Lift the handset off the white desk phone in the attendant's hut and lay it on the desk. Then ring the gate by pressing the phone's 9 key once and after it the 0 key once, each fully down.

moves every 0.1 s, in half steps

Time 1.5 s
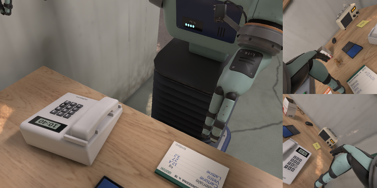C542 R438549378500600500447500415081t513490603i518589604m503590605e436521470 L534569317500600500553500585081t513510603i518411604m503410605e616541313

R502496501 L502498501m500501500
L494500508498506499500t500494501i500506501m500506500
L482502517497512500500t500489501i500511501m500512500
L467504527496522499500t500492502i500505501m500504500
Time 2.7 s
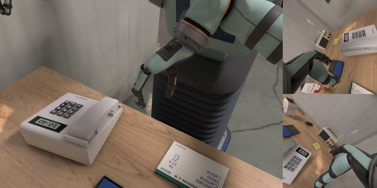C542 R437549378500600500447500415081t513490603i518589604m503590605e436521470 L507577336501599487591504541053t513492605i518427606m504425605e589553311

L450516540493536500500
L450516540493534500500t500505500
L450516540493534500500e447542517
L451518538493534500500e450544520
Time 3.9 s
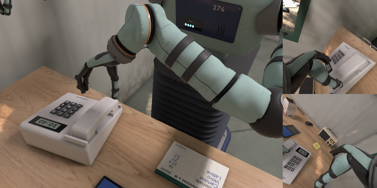C542 R437549378500600500447500415081t513490603i518589604m503590605e436521470 L476594356491596474595500469063t513499605i518423605m503423605e561573323

L497510500498508499500
L503504500
hold
hold
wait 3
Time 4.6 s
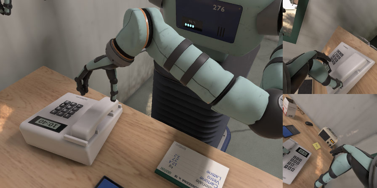C542 R437549378500600500447500415081t513490603i518589604m503590605e436521470 L475595356491596474594500467063t513499605i518423605m503423605e561574324

L504494501
hold
hold
hold
L501514498
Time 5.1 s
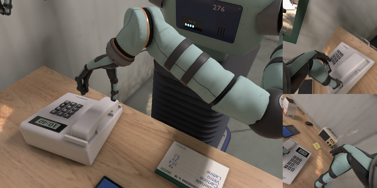C542 R437549378500600500447500415081t513490603i518589604m503590605e436521470 L476595356491596474594500467063t513499605i518423605m503423605e561574324

L498532496499502502500t500498500i500504500m500503500
L494548491t500496500i500505500m500505500
L494554488t500494500i500508500m500507500
L497542490502500501500t500489500i500511500m500511500
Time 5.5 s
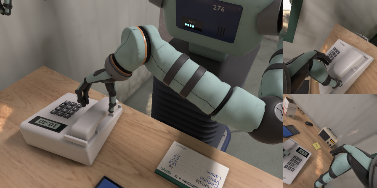C542 R437549378500600500447500415081t513490603i518589604m503590605e436521470 L474605354491596474594500466056t513496605i518428605m504427605e563581325

L501522496t500490500i500513500m500512500
L503506500t500490500i500512500m500512500
L503500500t500490500i500502500m500505500
Lt500495499i499503499m500501499
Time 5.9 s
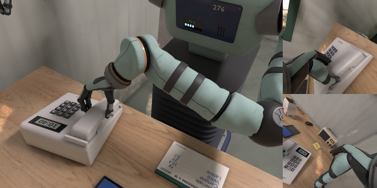C542 R437549378500600500447500415081t513490603i518589604m503590605e436521470 L474608353490596474594500466037t513488605i518438605m503438606e564583326

Lt501479495i499512497m500505498
Lt503466488i499522493m500511496
L502494501t504463486i499525492m500513496
L506482502t504462485i499527491m500516495
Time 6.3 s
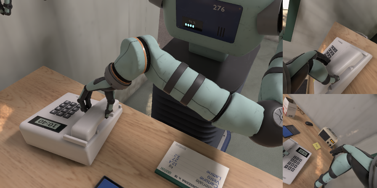C542 R437549378500600500447500415081t513490603i518589604m503590605e436521470 L474608353490596474594500466034t513484604i517438605m503438605e564583326

L512468501
L528452493503500500500i501528490
L547444481507500498500e529478475
L561460469514500495500t501463485i501526491m502513496
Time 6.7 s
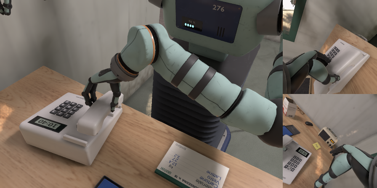C542 R437549378500600500447500415081t513490603i518589604m503590605e436521470 L480600351491597477594500466033t514485605i520439605m503439605e567579322

L567484461518500493500t501465487i497523492
L565510457519500492500t501469490i496519494m500511497
L560532460522500491500t502473492i498518495m500510497
L547554468522500491500t502475493i499516496
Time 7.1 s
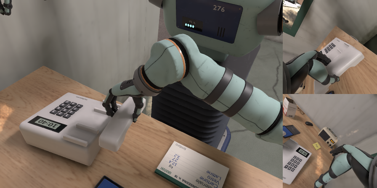C542 R437549378500600500447500415081t513490603i518589604m503590605e436521470 L493602343496600491594500466034t512486605i518439605m503439605e582581317

L534564475518498493500t502476494m500509498
L521560486511498496500t503473492i499517495m500510497
L512548494504500498500t503471491i499519494m500511496
L506532499t503469490i499520494m500512496
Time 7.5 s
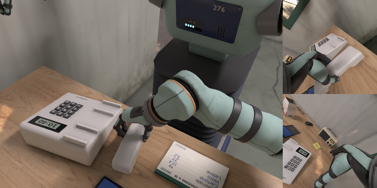C542 R437549378500600500447500415081t513490603i518589604m503590605e436521470 L498615340500600500594500467034t513486604i517439605m503439605e589589319

L504518501t503467489i500522493e500520510
Lt503465488i500523493m501513496
L502498501
L502496501
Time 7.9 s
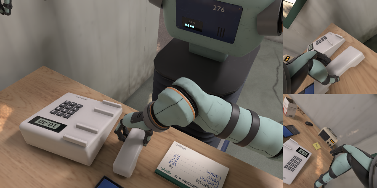C542 R437549378500600500447500415081t513490603i518589604m503590605e436521470 L498618340500600500594500467034t512486605i519440605m504439605e590592320

Lt504467489i498521493
Lt504468490i498520493m499512496
L502500501t504470491i498519494
L502506501m500511497
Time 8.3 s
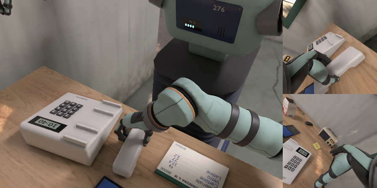C542 R437549378500600500447500415081t513490603i518589604m503590605e436521470 L498618340500600500594500467034t512486605i519440605m504439605e590592320

L503508500
L503508500t503470491
L502496501
hold
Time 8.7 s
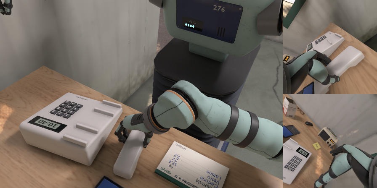C542 R438549378500600500447500415081t513490603i518589604m503590605e436521470 L498620340500600500594500467034t513486605i519440605m504439605e590592321

hold
hold
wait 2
Lt503472492i498517495m500510497
Lt501486498i499509498m500505499
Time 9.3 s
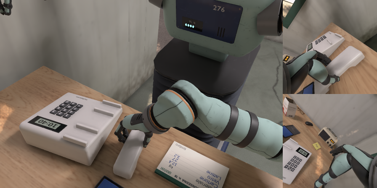C542 R437549378500600500447500415081t513490603i518589604m503590605e436521470 L498620340500600500594500467034t513486605i519440605m504439605e590592320

Lt500501500i501500500m500500501
Li501499500m500499500
Lt500501500i501498500m500498500
Lt500501500i500498500m500497500
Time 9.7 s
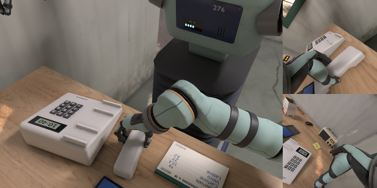C542 R437549378500600500447500415081t513490603i518589604m503590605e436521470 L498620340500600500594500467038t513489605i519438605m504438606e590592320

Lt500502500i500497500m500496500
Lt500505500i499493500m500494500
Lt500502500i499494500
hold
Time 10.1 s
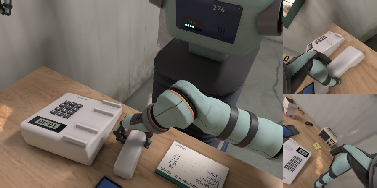C542 R437549378500600500447500415081t513490603i518589604m503590605e436521470 L498620340500600500594500467047t513492605i518432606m504432606e590592320

hold
L503490500t500503500i500495500m500495500
L503476500
L502452501
